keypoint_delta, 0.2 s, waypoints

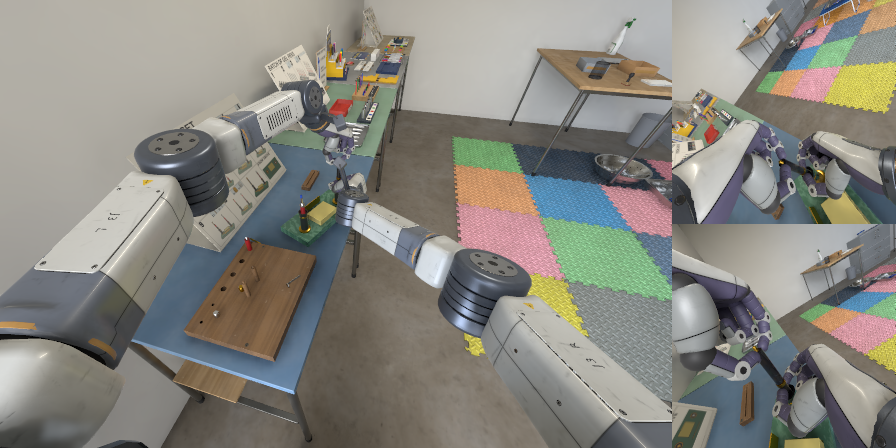R 4 476 682, -56 44 70, 78 0 63, 0, tips 18 35 107, 19 55 108, 7 45 62, -10 43 56, -22 42 51. L 9 408 677, -2 100 1, -72 -1 -69, 2, tips 18 -34 106, 19 -57 108, 7 -45 63, -10 -42 56, -22 -41 51. Head 12 44. Camera 1348, 0 69 72, 100 0 0

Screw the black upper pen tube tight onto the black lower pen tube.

R501500500503500502496500497t502516492i504484488m500499501r500500500l501499500 L500500499503500503497500497t501500500i500501500m500501500r500501500l500500501
